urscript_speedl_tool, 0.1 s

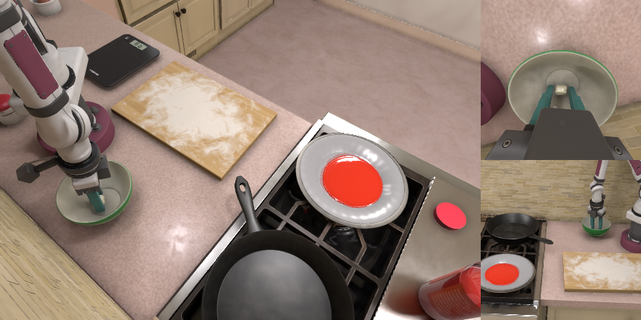R -292 586 290, -14 99 -1, 36 4 -93, 31. Camera 610, 2 83 56, 100 -3 0

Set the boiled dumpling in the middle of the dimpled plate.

speedl(in_tool([0.000, 0.000, 0.000, 0.00, 0.00, 0.00]), a=5)
rq_move(156)
